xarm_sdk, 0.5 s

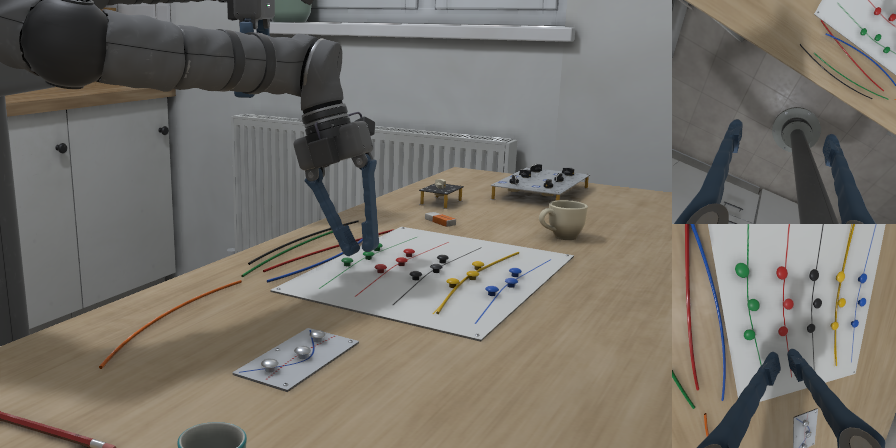R 683 -104 854, 30 -14 -94, 92 -20 33, 13. L 442 216 1033, 0 0 -100, 0 -100 0, 124. Camera 845 -1128 1165, -18 95 -26, 98 19 1
right.set_servo_cartesian([682.5, -103.6, 853.7, 161.0, 3.9, 76.7])
right.set_gripper_position(89)
left.set_servo_cartesian([441.6, 216.2, 1033.2, 179.9, 0.0, 0.0])
left.set_gripper_position(850)

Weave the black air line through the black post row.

right.set_servo_cartesian([562.6, -43.2, 853.1, 175.5, 0.8, 75.0])
left.set_servo_cartesian([441.6, 216.2, 1033.2, 179.9, 0.0, 0.1])
